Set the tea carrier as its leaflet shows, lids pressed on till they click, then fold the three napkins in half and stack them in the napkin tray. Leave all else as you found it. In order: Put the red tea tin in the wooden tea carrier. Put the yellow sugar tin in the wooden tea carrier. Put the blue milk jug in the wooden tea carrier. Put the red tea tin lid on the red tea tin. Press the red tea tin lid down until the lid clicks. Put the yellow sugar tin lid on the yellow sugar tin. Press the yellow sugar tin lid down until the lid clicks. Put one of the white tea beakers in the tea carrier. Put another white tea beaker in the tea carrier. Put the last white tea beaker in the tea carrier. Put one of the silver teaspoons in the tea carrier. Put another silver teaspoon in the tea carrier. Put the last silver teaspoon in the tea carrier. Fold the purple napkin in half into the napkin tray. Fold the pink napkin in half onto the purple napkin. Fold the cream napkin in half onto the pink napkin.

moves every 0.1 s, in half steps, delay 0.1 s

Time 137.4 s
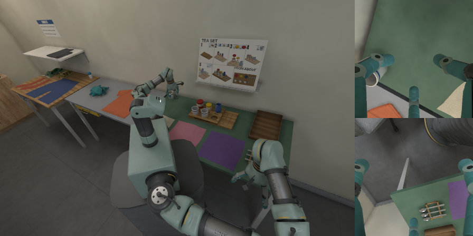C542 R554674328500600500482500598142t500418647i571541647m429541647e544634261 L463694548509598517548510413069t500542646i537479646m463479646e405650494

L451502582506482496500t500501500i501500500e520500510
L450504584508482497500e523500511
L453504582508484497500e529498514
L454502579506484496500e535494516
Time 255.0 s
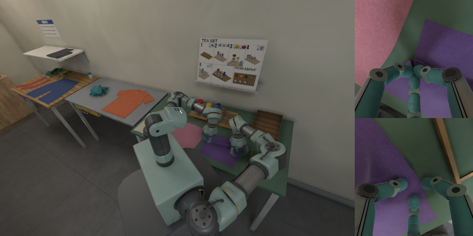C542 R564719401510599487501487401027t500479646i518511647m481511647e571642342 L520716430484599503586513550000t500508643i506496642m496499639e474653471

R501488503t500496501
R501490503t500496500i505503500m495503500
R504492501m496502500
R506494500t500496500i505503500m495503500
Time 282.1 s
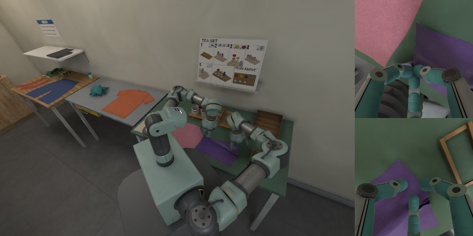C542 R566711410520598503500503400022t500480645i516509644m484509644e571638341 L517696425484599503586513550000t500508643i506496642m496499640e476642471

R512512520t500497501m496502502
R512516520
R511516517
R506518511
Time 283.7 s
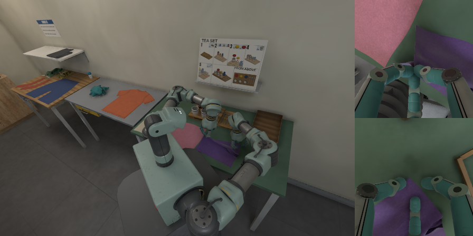C542 R571718418520598503500504400031t500477647i520511646m480514646e566645348 L517696425484599503586513550000t500508643i506496642m496499640e476642471

R512502513m499495501
R512504513
R512504513m500494501
R512504513m500494501
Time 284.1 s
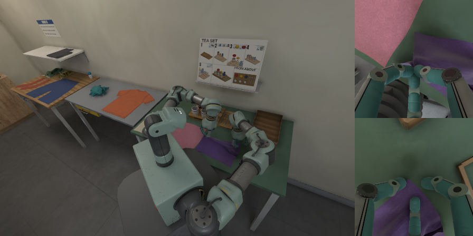C542 R572718420520598503500503400031t500477647i520511646m480514646e564645350 L517696425484599503586513550000t500508643i506496642m496499640e476642471

R512504513m500493501
R512504513
R512506513m500493500
R512506513
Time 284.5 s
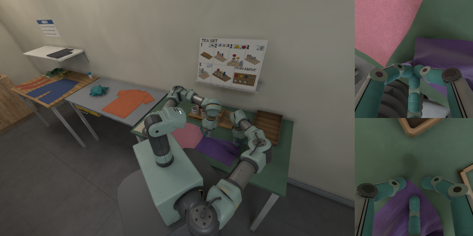C542 R574718423520598503500503400030t500477647i520511646m480513647e562646352 L517696425484599503586513550000t500508643i506496642m496499640e476642471

R512506513
R512504513m499494500
R512504513
R513504511
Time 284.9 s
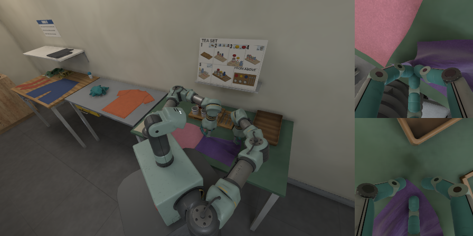C542 R576718425520598503500503400030t500477647i520511646m480511647e560647354 L517696425484599503586513550000t500508643i506496642m496499640e476642471

R511504511 Li473517475
R508504507
Rm500496500
hold
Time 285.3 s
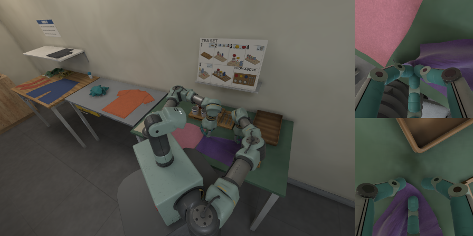C542 R577718427520598503500503400030t500477647i520511646m479510647e558647356 L517696425484599503586513550000t500508643i506496642m496499640e476642471

hold
Rm500497500
hold
Rm501497500
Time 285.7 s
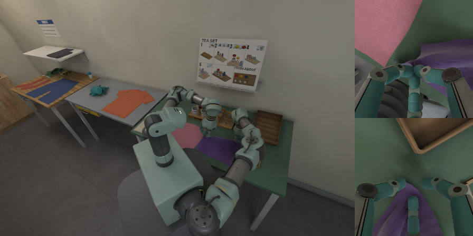C542 R578718427520598504500504400030t500477647i520511646m479510647e558647356 L517696425484599503586513550000t500508643i506496642m496499640e476642471

hold
R503502499m501497500 L499498497
R503494499 L499500497
R503486499m501498500 L499504497
R501478498 L499506497
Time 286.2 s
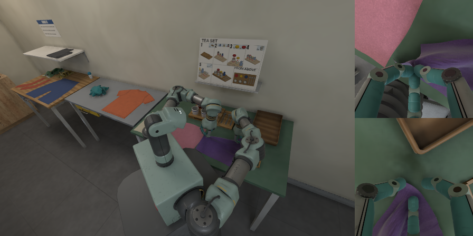C542 R578718427520598504500504400030t500477647i520511646m480510647e558647356 L517696425484599503586513550000t500508643i506496642m496499640e476642471

R498472495t500499500i501501500m499502500 L499506497
R492474486499500502500m499503500 L499506497
R489480479497500503500t500497500i503502500m497504500 L499506497
R483486467491500505500t500497500 L499506497
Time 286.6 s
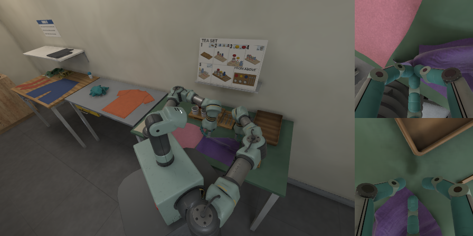C542 R578715427520598504500504400031t500476647i520512646m480510647e559645355 L517698425484599503586513550000t500508643i506496642m496499640e476643471

R476490456489500506500t500496500i503502500m497503500 L499506497
R471494448486500508500t500496500i503502500m497502500 L499506497
R470494445484500509500t500496500i504502500m496502500 L499506497
R468494445484500509500t500496500i504502500m496502500 L499506497
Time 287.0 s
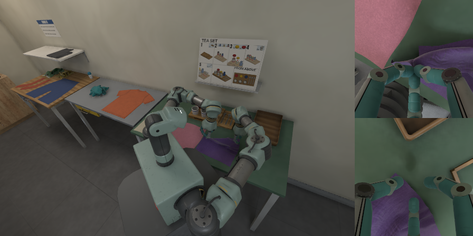C542 R574713421517599498500498400039t500472647i524514646m477514647e562642352 L517699425484599503586513550000t500508643i506496642m496499640e476644471

R469494443484500509500t500497500i504502500m496502500 L499506497
R469494443486500509500t500496500i504502500m496503500 L499506497
R470494445486500509500i503502500m496502500 L499506497
R473494453486502508500t500497500i503502500m497502500 L500506496
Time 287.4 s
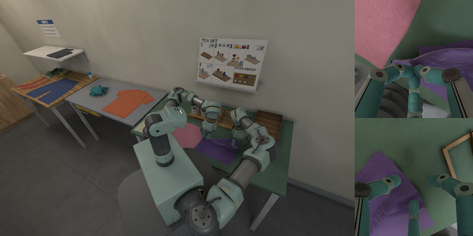C542 R569713411512599489500489401049t500467647i528516646m472516647e565639349 L517701425484599503586513550000t500508643i506496642m496499640e476645471

R479498462489500506500 L499506497
R486506475 L499504497
R492514486497500503500
R496520494
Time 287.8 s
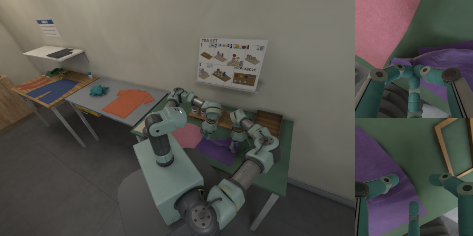C542 R565713405508598483501482402055t500465647i531518646m469518647e567638347 L517702425484599503586513550000t500508643i506496642m496499640e476646471

R499520497
R499518497
R499514497
R499512497
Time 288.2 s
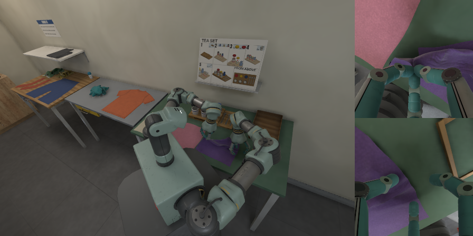C542 R565717404507598482501482402056t500464647i531518646m469518647e567641347 L517703425484599503586513550000t500508643i506496642m496499640e476646471

R499508497
Rt500499500
hold
R497504492t500498501
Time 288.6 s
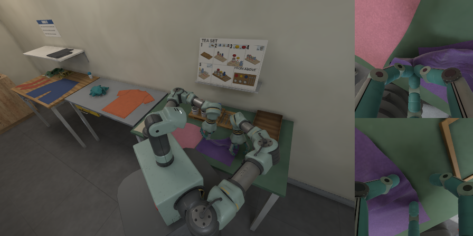C542 R565718405508598483501482402055t500466646i531518646m469518647e567642347 L517702425484599503586513550000t500508643i506496642m496499640e476646471

R496504488t500497501e503514497
R493504484
R491504484
R489506483
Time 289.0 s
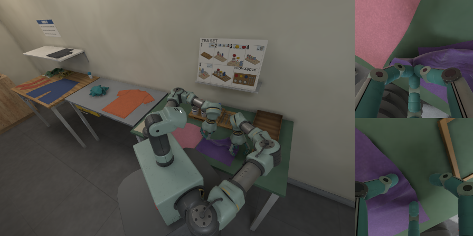C542 R565718404508598483500483401056t500463646i531518646m469518647e568642346 L517703425484599503586513550000t500508643i506496642m496499640e476646471

R489506483
R488506480t500501501
R488506480
R488506480t500503500
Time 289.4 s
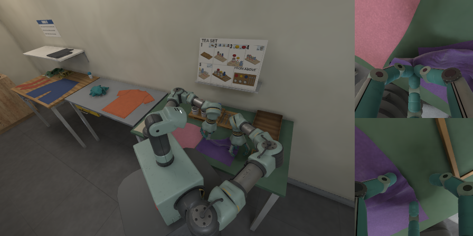C542 R564718402508598484500484401058t500460647i531518646m469518647e569642344 L517703425484599503586513550000t500508643i506496642m496499640e476646471

R486508480t500505500
R488508480t500506500
R488506480t500506500
R488506480t500506499
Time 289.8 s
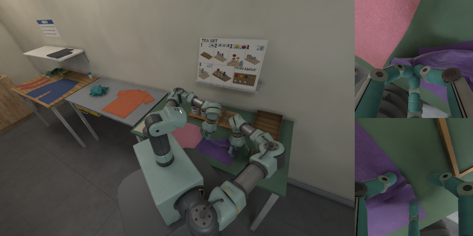C542 R563718400508598484500484401058t500461647i531518646m469518647e570642343 L517703425484599503586513550000t500508643i506496642m496499640e476646471

R488506480t500506499
R490506481t500506499
R490506481
R490504481
